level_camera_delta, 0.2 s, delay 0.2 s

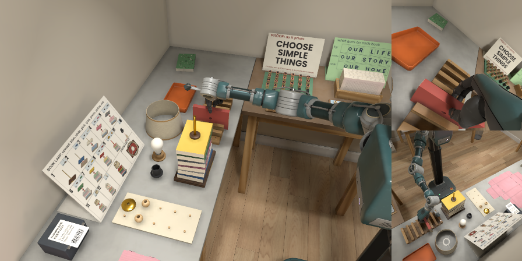R 60 939 1130, -1 100 0, 29 0 96, 15, tips 15 33 124, 24 63 125, 6 63 125, -9 40 59, -21 39 54. Base. Camera 1054, -1 69 72, 100 1 0

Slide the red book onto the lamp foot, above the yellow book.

R500474501500500500486t505533484i497484494m499483492r499502497l500501498 B500500500
